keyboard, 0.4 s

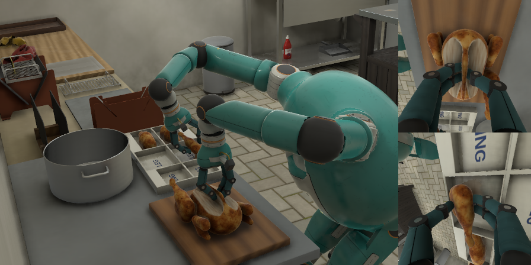R -67 749 1523, 37 92 16, -85 40 -34, 32, tips 0 -28 145, 12 21 146, -12 22 147. L 3 691 1113, 0 100 -1, -90 0 -44, 0, tips 0 6 144, 12 -7 146, -12 -7 146. Base. Camera 804, -3 42 91, 100 6 0

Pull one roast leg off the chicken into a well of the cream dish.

R> z19 thumb 0 -11 0 index 0 14 1 middle 0 14 0
